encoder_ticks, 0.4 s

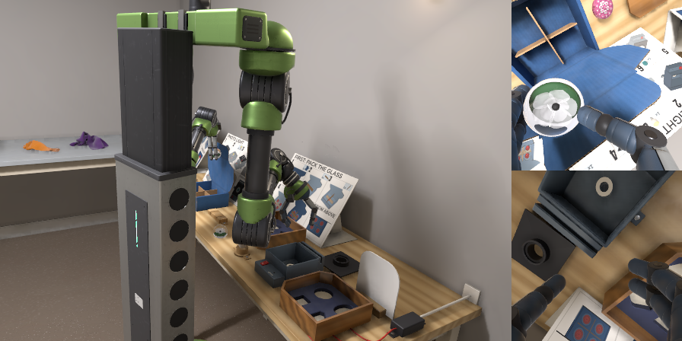R joints -34 -14 128 -54 -108 -106, 361 -162 142, 9 -15 -98, -49 85 -18, 66, tips 0 -42 145, 12 41 146, -12 41 147. L joints 28 -5 136 -12 -65 -163, 469 452 273, 40 23 -89, 63 64 45, 48, tips 0 -10 133, 12 -75 146, -12 -75 146. Torso joints 638. Base. Camera -672 -944 714, 68 67 -29, 71 -70 6
1660,1884,3504,1438,820,842,66,0,-42,145,12,41,146,-12,41,147,2363,1992,3597,1908,1306,191,48,0,-10,133,12,-75,146,-12,-75,146,638,0,0,2048

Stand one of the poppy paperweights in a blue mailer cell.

1661,1885,3504,1438,820,842,66,0,-42,145,12,41,146,-12,41,147,2362,1904,3457,1871,1527,257,34,0,-21,124,12,-61,150,-12,-60,151,638,0,0,2048
